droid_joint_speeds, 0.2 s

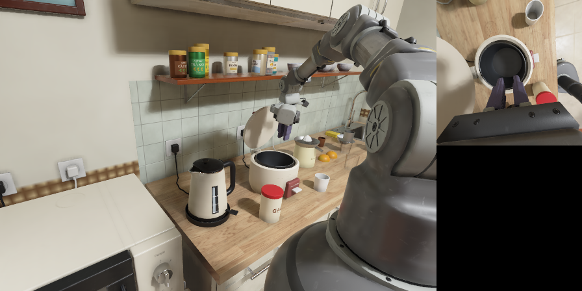R joints 6 63 25 64 -32 48 -109, 700 71 1191, 18 -2 -98, -71 -69 -12, 20. Torso joints 442. Camera -262 211 1505, 92 14 -37, 16 -99 2

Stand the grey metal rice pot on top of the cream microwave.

[0.10, 0.45, 0.04, -0.38, 0.08, 0.34, -0.36, 0.79, 0.000]
